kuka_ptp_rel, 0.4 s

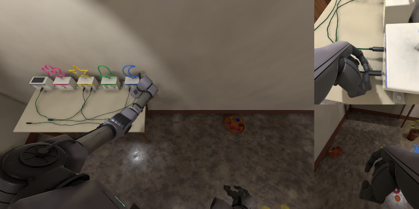R joints -26 6 134 -13 -79 80, 332 -324 139, 31 33 -89, 39 -90 -19, 10, tips 15 29 109, 22 64 110, 5 44 74, -11 40 66, -27 38 60. L joints 29 9 51 -18 -92 159, 517 462 28, 38 20 -90, 86 -43 27, 0, tips 14 -37 108, 21 -53 109, 5 -44 64, -12 -42 56, -28 -40 51. Torso joints 540. Base. Head 36 64. Camera 210 37 831, 35 26 -90, 59 -81 0

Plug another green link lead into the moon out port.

R: PTP_REL {A1 0.08, A2 -0.04, A3 -0.03, A4 -0.01, A5 -0.02, A6 -0.04}
R: GRIP(9.6)
L: PTP_REL {A1 2.46, A2 0.68, A3 -2.89, A4 1.64, A5 -1.36, A6 -4.03}
L: SET_thumb({thumb_x 0.0, thumb_y -1.0, thumb_z -0.1})
L: SET_index({index_x 0.0, index_y -0.6, index_z 0.5})
L: SET_ring({ring_x -0.2, ring_y -1.1, ring_z -1.2})
L: SET_little({little_x -0.2, little_y -0.9, little_z 0.1})
